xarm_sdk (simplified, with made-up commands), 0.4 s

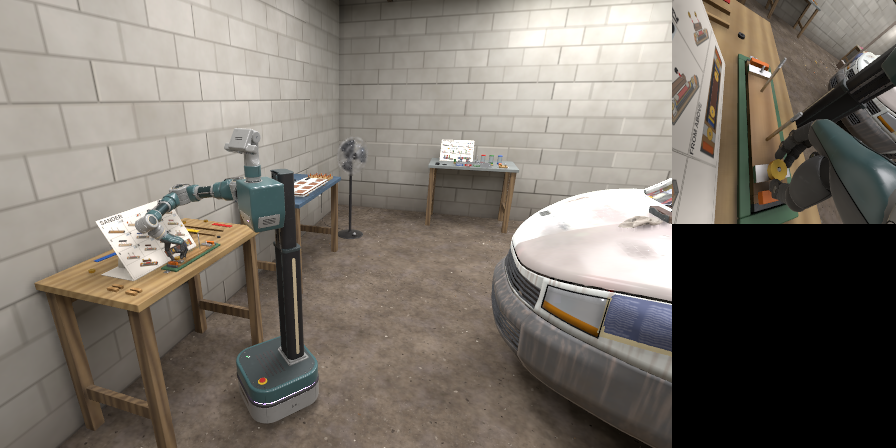R 402 -169 47, -1 1 -100, -99 -11 1, 23, tips 14 26 124, 24 66 125, 6 63 126, -10 40 66, -22 39 59. Base. Camera 595 1578 768, -50 -80 -33, -85 53 0
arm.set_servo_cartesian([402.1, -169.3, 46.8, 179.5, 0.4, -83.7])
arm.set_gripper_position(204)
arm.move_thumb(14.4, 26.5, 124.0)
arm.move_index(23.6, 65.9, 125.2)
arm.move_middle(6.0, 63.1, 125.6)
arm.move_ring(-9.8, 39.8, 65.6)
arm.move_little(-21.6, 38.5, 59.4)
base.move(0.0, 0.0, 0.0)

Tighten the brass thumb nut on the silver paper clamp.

arm.set_servo_cartesian([404.1, -170.5, 46.7, 179.4, 0.4, -121.8])
arm.set_gripper_position(48)
arm.move_thumb(16.0, 39.7, 120.8)
arm.move_index(22.9, 57.2, 123.3)
arm.move_middle(6.0, 58.1, 122.5)
arm.move_ring(-9.8, 39.9, 60.9)
arm.move_little(-20.4, 39.8, 55.9)
